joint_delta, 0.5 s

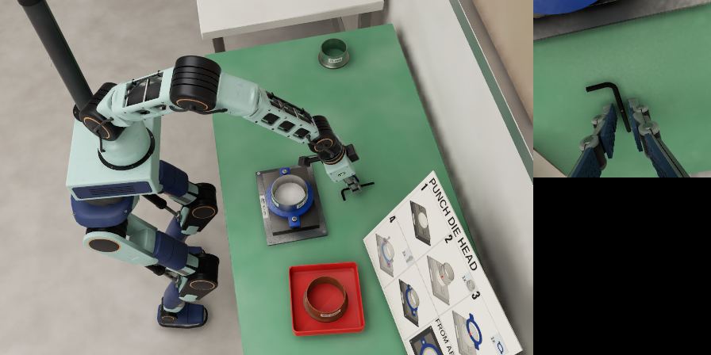R joints 32 47 26 101 -34 19 5, 617 -86 24, 34 6 -94, -16 99 0, 19. Torso joints 340. Base. Camera 446 -937 1446, -4 53 -85, 100 -6 -8

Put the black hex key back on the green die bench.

R500506500495501505498481 B500500500
